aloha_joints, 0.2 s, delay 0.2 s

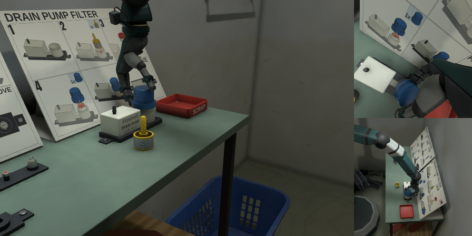R joints 1 87 58 35 -5, 601 -1 899, -60 -4 -80, 80 6 -60, 71, tips 16 4 125, 21 90 126, 4 90 126. Torso joints 935. Base. Camera -42 487 1122, 68 -65 -33, -68 -73 2
[0.024, 1.510, 1.017, 0.615, -0.094, 0.74, 0.016, 0.004, 0.125, 0.021, 0.090, 0.126, 0.004, 0.090, 0.126, 0.935, 0.000, 0.000, 0.000]

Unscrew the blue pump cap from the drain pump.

[0.074, 1.463, 1.140, 0.539, 0.707, 0.74, 0.015, 0.004, 0.125, 0.021, 0.090, 0.126, 0.004, 0.091, 0.126, 0.935, 0.000, 0.000, 0.000]
